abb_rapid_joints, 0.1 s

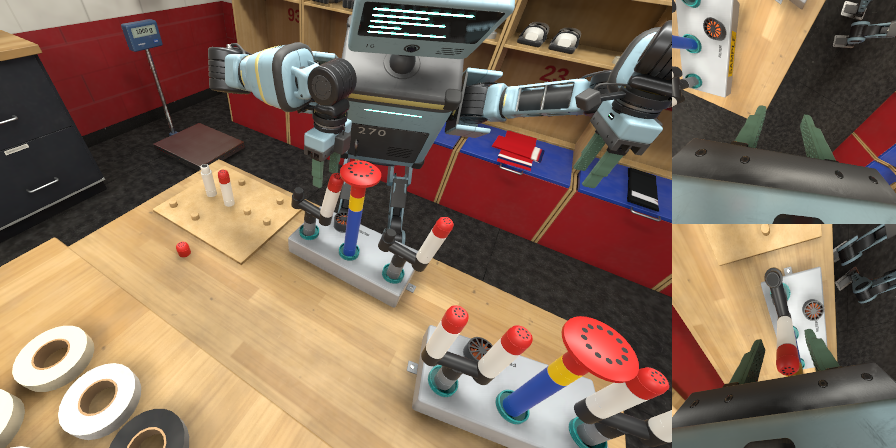R joints 145 32 -90 97 -70 100 -1, 503 -144 280, -1 -1 -100, -92 39 0, 57. L joints 159 48 -95 76 109 -115 -65, 530 360 392, 0 0 -100, -99 12 0, 49. Torso joints 306. Base. Camera 1097 -60 705, -72 -6 -70, -15 99 7
T_ROB_R: MoveAbsJ [145.0,32.5,-89.7,96.9,-70.4,100.2,-0.8], vmax, fine, tool0;
T_ROB_R: g_MoveTo 56.6;
T_ROB_L: MoveAbsJ [158.6,48.0,-95.2,76.3,108.9,-115.4,-65.2], vmax, fine, tool0;
T_ROB_L: g_MoveTo 49.4;
Set_torso [306.2];
Set_base [0.0,0.0,0.0];

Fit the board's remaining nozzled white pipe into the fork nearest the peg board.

T_ROB_R: MoveAbsJ [146.3,32.1,-88.8,95.5,-69.2,101.9,-1.3], vmax, fine, tool0;
Set_base [0.0,0.1,0.0];
